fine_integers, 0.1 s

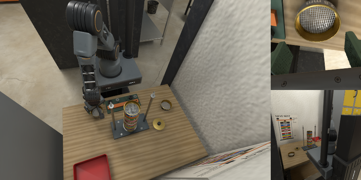R 272 -152 68, -18 -7 -98, 40 -92 -1, 94. Base. Camera 689 -90 807, -52 25 -82, 33 94 8
27180,-15237,6779,30313,6357,-2960,9400,0,0,0

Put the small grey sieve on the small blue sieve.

26825,-15966,5972,30139,6604,-2993,9400,3,1,0
